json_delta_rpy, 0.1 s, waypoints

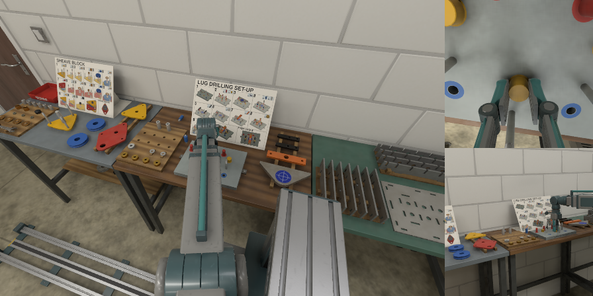R 217 -478 44, 0 0 -100, -97 -26 0, 22. Base. Camera -21 93 786, 20 -67 -72, -96 -29 0

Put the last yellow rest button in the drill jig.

{"arm": {"position": {"x": 0.0, "y": 0.0, "z": -1.0}, "rotation": {"roll": 0.0, "pitch": 0.0, "yaw": -0.3}, "grip": 0.33}}
